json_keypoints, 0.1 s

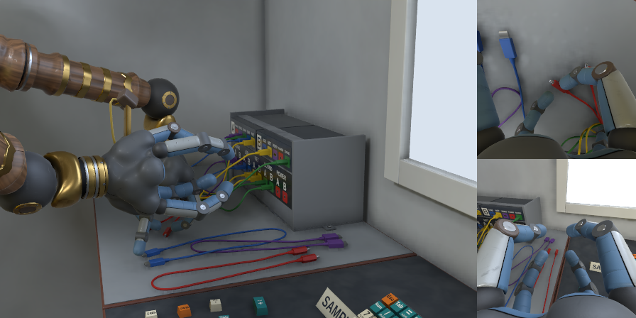R 640 -303 1012, 96 25 -9, 12 -70 -70, 55, tips 0 -37 179, 37 0 179, 0 37 179, -37 0 179. L 592 -36 815, -1 0 -100, -88 48 1, 21, tips 0 21 162, 146 0 157, 0 -20 163, -146 0 157. Base. Camera 460 -1056 1209, 27 93 -23, 96 -29 -3
{"right": {"points": [524.0, -333.7, 1022.1, 635.0, -277.0, 1038.2, 644.2, -329.4, 985.5], "thumb": [0.0, -37.3, 179.0], "index": [36.9, -0.1, 179.1], "middle": [0.0, 37.2, 179.0], "ring": [-37.0, 0.1, 178.9]}, "left": {"points": [593.2, -36.1, 934.9, 574.2, -26.0, 815.0, 610.6, -45.9, 814.8], "thumb": [0.0, 20.8, 162.4], "index": [146.2, 0.0, 157.3], "middle": [0.1, -20.3, 162.6], "ring": [-146.2, -0.1, 157.4]}, "base": [0.0, 0.0, 0.000]}

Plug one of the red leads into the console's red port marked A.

{"right": {"points": [524.2, -333.7, 1022.1, 635.2, -276.8, 1038.4, 644.5, -329.5, 985.4], "thumb": [0.0, -36.9, 179.0], "index": [36.6, -0.2, 179.2], "middle": [0.0, 37.1, 179.0], "ring": [-36.5, 0.1, 178.9]}, "left": {"points": [592.5, -36.8, 925.3, 573.8, -26.9, 805.4, 610.1, -46.8, 805.3], "thumb": [0.0, 20.7, 162.4], "index": [146.6, 0.0, 157.4], "middle": [0.1, -20.2, 162.7], "ring": [-146.3, -0.1, 157.6]}}
